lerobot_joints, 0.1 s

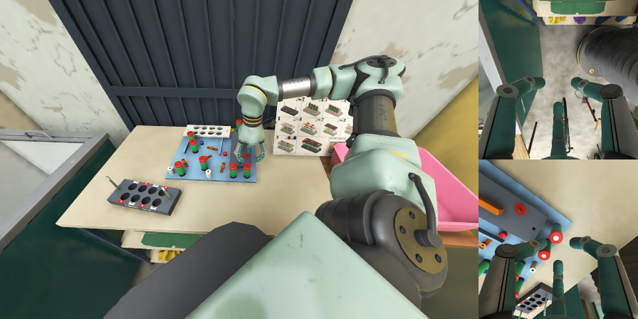R joints 114 65 -118 121 -113 96 59, 402 -336 958, 0 0 -100, -82 57 0, 43, tips 0 -29 146, 26 15 147, -26 15 147. L joints 126 64 -112 119 -109 112 -84, 391 332 1062, 0 0 -100, -17 -98 0, 48, tips 0 32 147, 28 -16 146, -28 -16 146. Torso joints 358. Base. Head -37 47. Camera 88 -48 1392, 54 -41 -73, -60 -80 0
{"right_j1.pos": 113.8, "right_j2.pos": 65.0, "right_j3.pos": -117.6, "right_j4.pos": 120.6, "right_j5.pos": -113.2, "right_j6.pos": 95.6, "right_j7.pos": 58.9, "right_grip.pos": 30, "right_thumb_x.pos": 0.0, "right_thumb_y.pos": -29.5, "right_thumb_z.pos": 146.4, "right_index_x.pos": 25.5, "right_index_y.pos": 14.6, "right_index_z.pos": 146.6, "right_middle_x.pos": -25.5, "right_middle_y.pos": 14.6, "right_middle_z.pos": 146.6, "left_j1.pos": 125.9, "left_j2.pos": 64.4, "left_j3.pos": -112.1, "left_j4.pos": 119.5, "left_j5.pos": -108.9, "left_j6.pos": 112.4, "left_j7.pos": -84.3, "left_grip.pos": 34, "left_thumb_x.pos": 0.0, "left_thumb_y.pos": 31.8, "left_thumb_z.pos": 146.8, "left_index_x.pos": 28.0, "left_index_y.pos": -16.2, "left_index_z.pos": 146.4, "left_middle_x.pos": -28.0, "left_middle_y.pos": -16.1, "left_middle_z.pos": 146.4, "t1.pos": 358.0, "forward.pos": 0.0, "left.pos": 0.0, "turn_left.pos": 0.0, "pan.pos": -37.2, "tilt.pos": 46.9}

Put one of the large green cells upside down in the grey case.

{"right_j1.pos": 112.4, "right_j2.pos": 64.7, "right_j3.pos": -117.8, "right_j4.pos": 120.3, "right_j5.pos": -113.7, "right_j6.pos": 94.2, "right_j7.pos": 59.6, "right_grip.pos": 30, "right_thumb_x.pos": 0.0, "right_thumb_y.pos": -29.2, "right_thumb_z.pos": 146.5, "right_index_x.pos": 25.0, "right_index_y.pos": 14.9, "right_index_z.pos": 146.7, "right_middle_x.pos": -25.1, "right_middle_y.pos": 14.9, "right_middle_z.pos": 146.7, "left_j1.pos": 125.9, "left_j2.pos": 64.3, "left_j3.pos": -112.1, "left_j4.pos": 119.5, "left_j5.pos": -108.9, "left_j6.pos": 112.4, "left_j7.pos": -84.3, "left_grip.pos": 34, "left_thumb_x.pos": 0.0, "left_thumb_y.pos": 31.8, "left_thumb_z.pos": 146.9, "left_index_x.pos": 28.3, "left_index_y.pos": -15.8, "left_index_z.pos": 146.7, "left_middle_x.pos": -28.4, "left_middle_y.pos": -15.7, "left_middle_z.pos": 146.7, "t1.pos": 358.0, "forward.pos": 0.0, "left.pos": 0.1, "turn_left.pos": 0.0, "pan.pos": -37.1, "tilt.pos": 46.9}
